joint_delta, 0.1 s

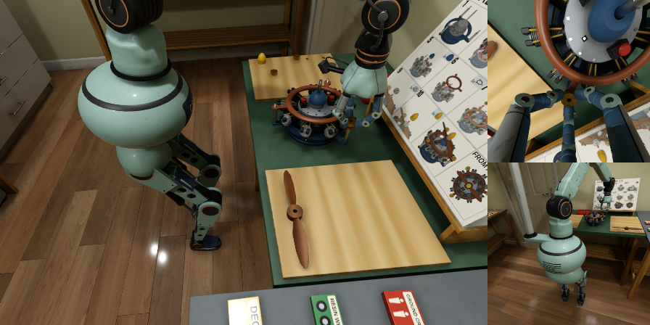R joints 28 37 87 5 49 -54, 478 -266 906, 0 0 -100, 93 37 0, 18, tips 0 -17 145, 15 9 145, -15 8 145. Torso joints 269. Base. Camera 194 -765 1342, 3 67 -74, 100 -8 -4

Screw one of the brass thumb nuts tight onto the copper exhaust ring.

R500497502500500795506t500529480i465479469m536479468 B500500500
